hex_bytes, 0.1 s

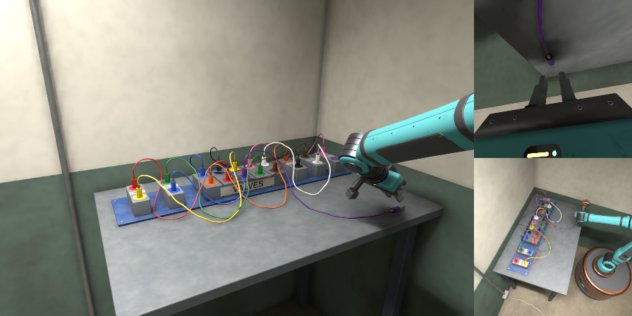R 455 395 823, 66 68 33, -45 0 89, 24. Base. Camera 452, 0 32 95, 100 0 0

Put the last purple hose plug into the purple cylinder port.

81F7F882A800800800C7D800800800
